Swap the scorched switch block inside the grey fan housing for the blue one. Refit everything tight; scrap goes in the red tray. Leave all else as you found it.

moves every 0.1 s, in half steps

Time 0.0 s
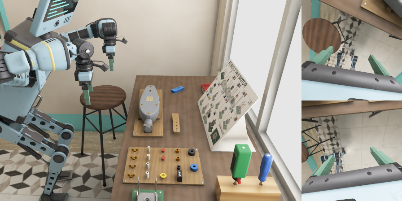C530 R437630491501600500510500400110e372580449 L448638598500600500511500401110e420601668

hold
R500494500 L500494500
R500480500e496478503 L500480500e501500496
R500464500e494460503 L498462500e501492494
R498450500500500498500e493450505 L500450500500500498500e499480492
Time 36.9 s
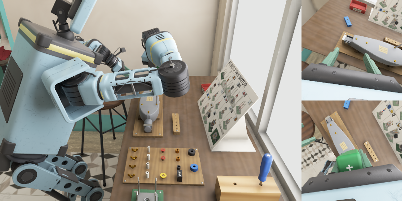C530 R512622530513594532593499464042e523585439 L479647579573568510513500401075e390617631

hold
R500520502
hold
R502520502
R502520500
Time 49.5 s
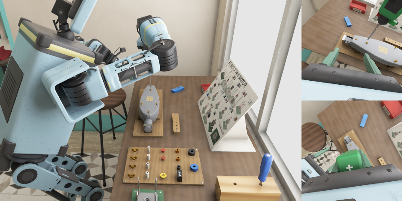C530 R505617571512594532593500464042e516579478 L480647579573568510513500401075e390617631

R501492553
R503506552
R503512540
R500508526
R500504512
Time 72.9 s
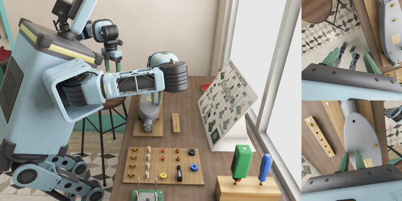C530 R511659527500600500402500518020e524589453 L454634564500600500575500434075e409591626

R502504500
R500502500
R500500500500500500480
hold
R500500500
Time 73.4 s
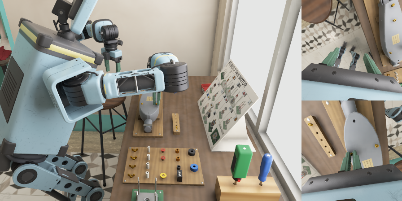C530 R511660527500600500402500518008e524589453 L454634564500600500575500434075e409591626

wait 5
R500500498
hold
hold
R498496500500486500500
R498492500500470500500
R500486500500462502500
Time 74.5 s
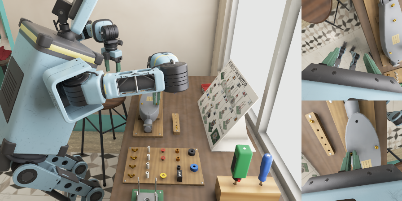C530 R511659527500600500400500508008e524589452 L454634564500600500575500434075e409591626

R500482500500466502500
R500470500500480500500
R503462495
R519466479500502500500e496480476
R538484459500508500500e498488452
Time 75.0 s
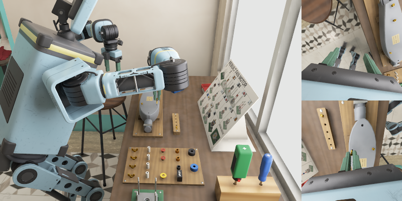C530 R513651525500600500400500492008e523586449 L453634564500600500575500434075e409591626

R552510445500510500500
R560534435500510500500
R562550433500510500500
R559552438500510500500
R548548447500508500500
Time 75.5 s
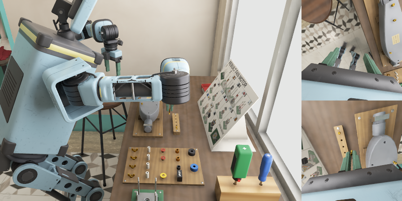C530 R528660509500600500400500501008e523591433 L454634564500600500575500434075e409591626

R538538459500506500500
R526526471
R515518481500502500500
R509510490
hold
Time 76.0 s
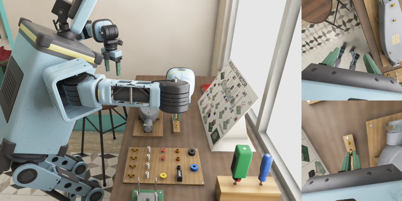C530 R535667501500600500400500505008e522595427 L454634564500600500575500434075e409591626

hold
hold
hold
R500506500e500492502
R500512500e501496504
R500514500
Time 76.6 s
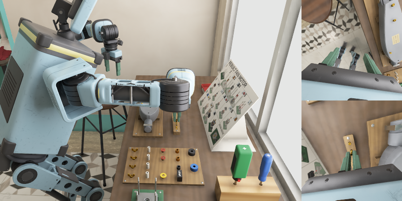C530 R535668502500600500400500504008e522594428 L453634564500600500575500434075e409591626

R500514502
R500516500
R500518500
R500516500
R500510500
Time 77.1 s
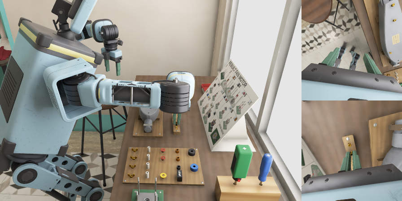C530 R535672502500600500400500505008e522596429 L454634564500600500575500434075e409591626

R500506500
hold
hold
hold
R500500500500500500512
hold
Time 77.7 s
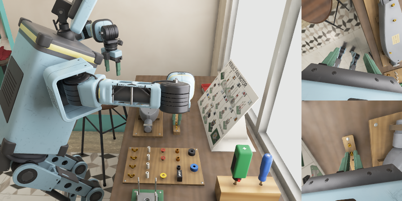C530 R535673502500600500400500505019e522596429 L454634564500600500575500434075e409591626

hold
hold
hold
hold
hold
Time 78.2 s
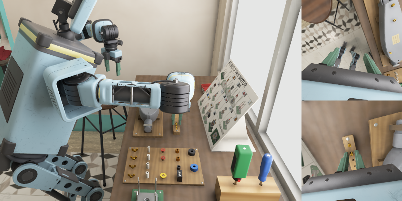C530 R535673502500600500400500505020e522596429 L454634564500600500575500434075e409591626

hold
R500488500
R498474500
R494460503500502500500
R485450509498504500500
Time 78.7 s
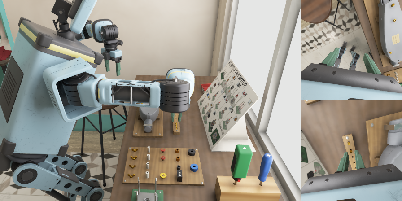C530 R534666502500600500400500506020e522595428 L454634564500600500575500434075e409591626

R467442522500506498500
R449444533500506500500
R438450541500506500500e506470534
R431458546500506500500
R427468547498506500500
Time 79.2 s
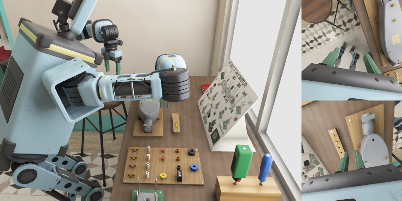C530 R519653512500600500401500511020e523588434 L453634564500600500575500434075e409591626

R423476547498506500500
R421486550500506500500
R421494550e501484567
R426504545500506500500
R435514539500506500500
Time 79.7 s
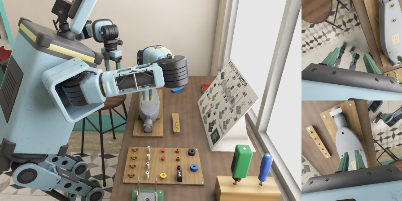C530 R498651524501600499401501517020e523584451 L453634564500600500575500434075e409591626

R456528528500504502500
R474532516502504502500
R489532508
R496526503
R500518500
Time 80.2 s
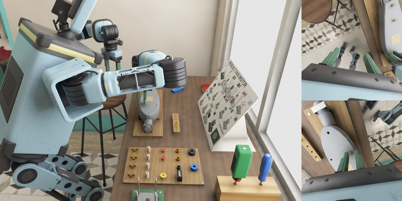C530 R493659528500600500402500519020e523588459 L454634564500600500575500434075e409591626

R500510500
hold
hold
R500500500500500500480
hold
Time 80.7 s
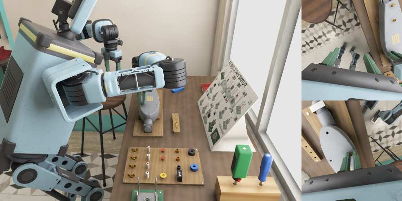C530 R493660528500600500402500519008e523589459 L453634564500600500575500434075e409591626

hold
hold
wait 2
R500496500500484500500
R500492500500470500500
R500486500500464500500e500488498
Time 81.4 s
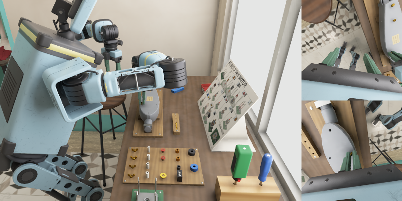C530 R493658528500600500400500505008e523588459 L454634564500600500575500434075e409591626

R500482500500464500500e496484503
R500470500500478500500
R504458499
R519456491498502500500
R538454484498506500500
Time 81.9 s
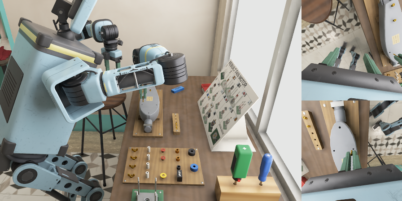C530 R495649527500600500400500492008e523583456 L453634564500600500575500434075e409591626

R560468472500508500500
R577486465500508500500
R585504462500506500500
R583518462500506500500
R579532463500506500500e498514454
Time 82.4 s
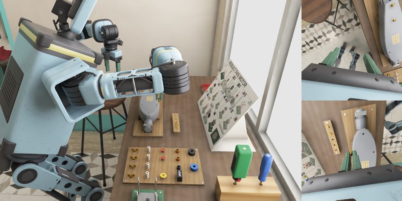C530 R516648517500600500400500499008e523585442 L454634564500600500575500434075e409591626

R575542465500506500500
R570550470500506500500
R560558472500506498500
R547556478500506498500
R536548482
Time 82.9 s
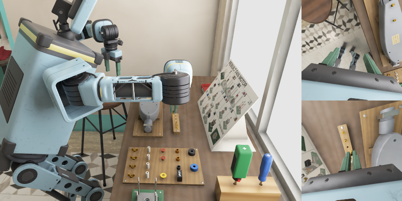C530 R533662510500600500400500504008e523592435 L454634564500600500575500434075e409591626

R523534490
R513524494
R506512497500502500500
R502504500
hold
hold
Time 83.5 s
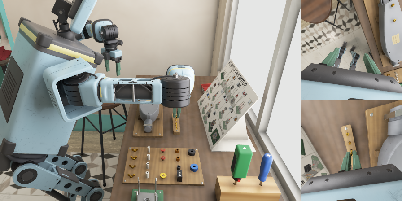C530 R535667509500600500400500505008e523594435 L454634564500600500575500434075e409591626

R500506500
R500512500
R500514500
R500512500502500500500
R500516500
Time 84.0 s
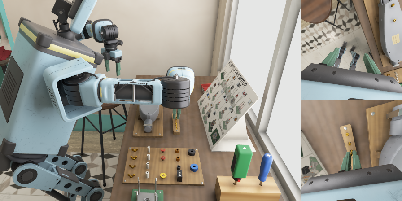C530 R535669509500600500400500505008e523596435 L454634564500600500575500434075e409591626

R500518500
R500516500
R500510500
R500506500
hold
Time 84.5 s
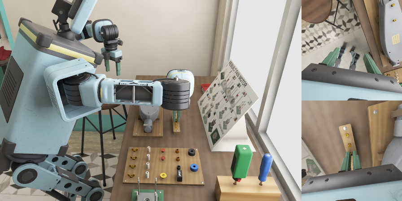C530 R536672509500600500400500505008e523597435 L454634564500600500575500434075e409591626

hold
R498500500500500500512
hold
R500500500
hold
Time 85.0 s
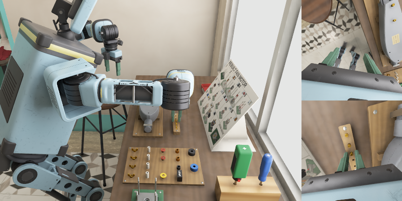C530 R535673509500600500400500505020e523597435 L453634564500600500575500434075e409591626

hold
hold
hold
hold
R500488500
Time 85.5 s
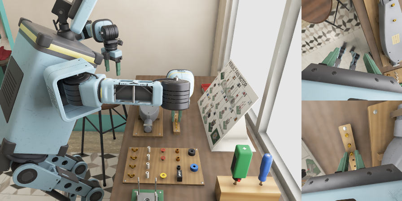C530 R535672509500600500400500505020e523597435 L454634564500600500575500434075e409591626

R498474502
R494458511500502500500e501478506
R488448524e501468520
R474442551498504500500e503468544
R462442575500506500500
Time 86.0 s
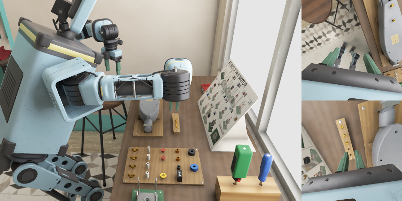C530 R531660517500600500400500508020e524591439 L453634564500600500575500434075e409590626

R450462587500506500500
R449466594500506498500
R447476596500506500500
R447482596500506500500
R445488598500506500500e480490603
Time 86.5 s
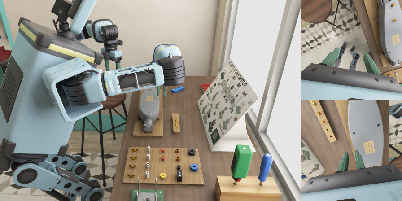C530 R517652542500600500401500513020e522588463 L454634564500600500575500434075e409591626

R445494598500506500500e474492600
R448502592
R455508582502504500500
R466520562502506500500
R477526542
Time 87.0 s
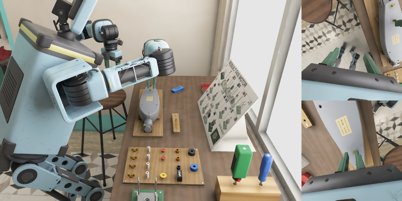C530 R504655563500600500402500518020e515589486 L453634564500600500575500434075e409591626

R489528520500502500500
R497524507
R500518500
R500512500
hold
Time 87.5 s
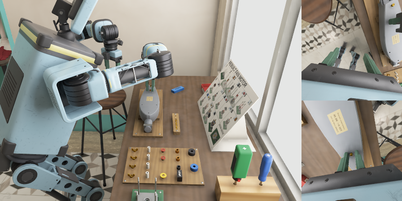C530 R503660565500600500402500518020e514592489 L454634564500600500575500434075e409591626

hold
R502500500500500500480
hold
hold
hold
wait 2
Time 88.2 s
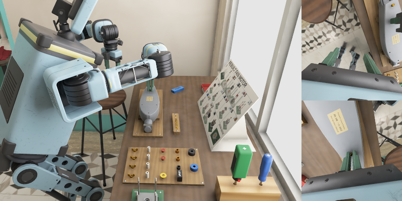C530 R504660565500600500402500518008e514592489 L453634564500600500575500434075e409591626

R500496500500484500500
R500490500500470500500
R500486500500464500500
R500482500500466500500
R500470500500478500500
